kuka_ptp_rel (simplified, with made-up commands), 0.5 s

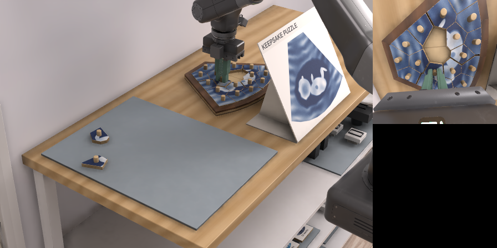R joints 10 64 58 0 58 -106, 682 -179 34, 0 0 -100, -99 -11 0, 10. Torso joints 456. Base. Camera -273 1090 874, 55 -64 -53, -76 -65 1

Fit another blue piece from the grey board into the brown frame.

PTP_REL {A1 0.00, A2 0.08, A3 0.00, A4 -0.03, A5 -0.04, A6 0.03}
GRIP(23.5)
